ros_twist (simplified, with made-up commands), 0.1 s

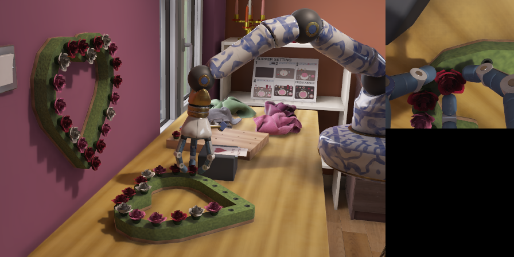R 582 321 64, 7 6 -100, -26 97 4, 35, tips 0 -26 146, 22 12 146, -22 12 147. Base. Camera 300 1563 529, 21 -94 -27, -97 -23 1

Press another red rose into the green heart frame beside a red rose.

twist: {linear: {x: -0.001, y: -0.005, z: 0.048}, angular: {x: 0.00, y: 0.00, z: 0.00}}
gripper: {position: 0.038}
thumb: {thumb_x: 0.000, thumb_y: 0.000, thumb_z: 0.000}
index: {index_x: 0.000, index_y: 0.000, index_z: 0.000}
middle: {middle_x: 0.000, middle_y: 0.000, middle_z: 0.000}
cmd_vel: {linear: {x: 0.000, y: 0.000}, angular: {z: 0.00}}
